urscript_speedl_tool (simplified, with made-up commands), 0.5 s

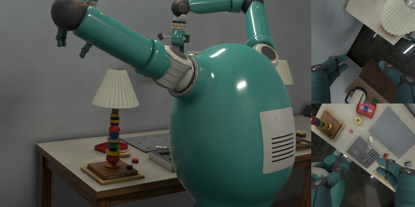R 94 209 1827, -1 100 1, 23 0 97, 59, tips 0 -39 146, 12 38 147, -12 38 147. L -267 132 1522, -31 94 14, 85 34 -40, 69, tips 0 44 145, 12 -43 147, -12 -42 147. Base. Camera 601, 1 19 98, 100 -7 0

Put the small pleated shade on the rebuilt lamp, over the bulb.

halt
